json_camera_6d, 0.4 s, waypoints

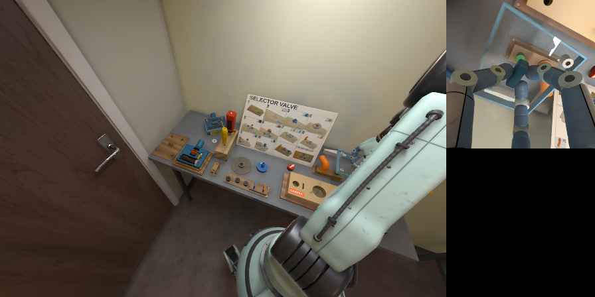R 572 70 640, 1 62 78, -88 -36 30, 16, tips 0 -19 146, 12 8 145, -12 8 145. Base. Camera 690, 0 -63 -78
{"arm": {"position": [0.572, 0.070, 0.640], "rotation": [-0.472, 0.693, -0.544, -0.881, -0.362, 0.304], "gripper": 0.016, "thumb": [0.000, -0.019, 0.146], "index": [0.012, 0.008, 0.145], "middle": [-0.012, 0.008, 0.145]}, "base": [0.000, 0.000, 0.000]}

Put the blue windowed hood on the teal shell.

{"arm": {"position": [0.425, 0.083, 0.631], "rotation": [-0.688, 0.566, -0.454, -0.726, -0.534, 0.433], "gripper": 0.002, "thumb": [0.000, -0.015, 0.144], "index": [0.010, 0.006, 0.143], "middle": [-0.009, 0.006, 0.144]}, "base": [0.000, 0.000, 0.000]}
